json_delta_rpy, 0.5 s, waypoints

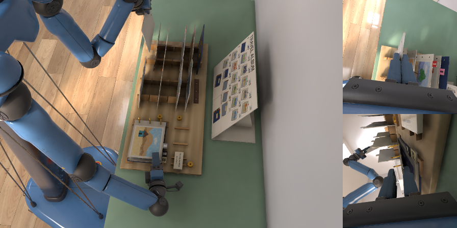R 458 -98 53, -12 98 -14, 0 -14 -99, 19. L 382 547 272, 21 53 -82, 98 -6 21, 6. Base. Camera 545 -805 1399, -2 57 -82, 100 4 0

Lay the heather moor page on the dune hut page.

{"right": {"position": {"x": -0.7, "y": -16.4, "z": 0.4}, "grip": 0.29}, "left": {"position": {"x": 16.5, "y": -52.6, "z": 45.1}, "rotation": {"roll": -0.7, "pitch": -13.9, "yaw": -2.3}, "grip": 0.00}, "base": {"forward": 0.1, "left": 0.0, "turn_left": 0.0}}
